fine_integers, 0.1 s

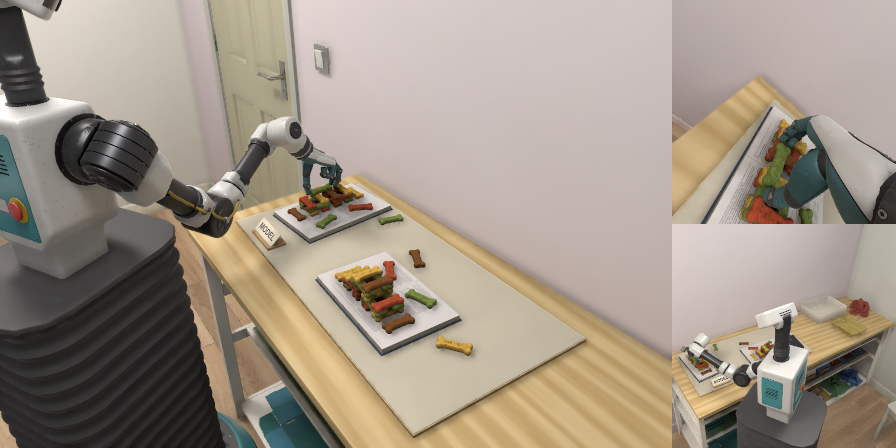R 639 -206 75, 0 -1 -100, 89 -45 0, 70, tips 15 3 124, 24 87 125, 6 88 125, -10 43 55, -22 41 51. Base. Camera -509 -897 734, 75 42 -51, 47 -88 -5
63886,-20641,7509,26714,16406,-83,6953,1500,335,12435,2414,8731,12546,615,8845,12474,-977,4327,5546,-2202,4138,5074,0,0,0

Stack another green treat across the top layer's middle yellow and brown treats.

63845,-20772,8023,26798,16296,-88,7977,1500,-65,12435,2416,9402,12543,612,9375,12473,-977,3927,5946,-2102,3938,5574,5,0,1
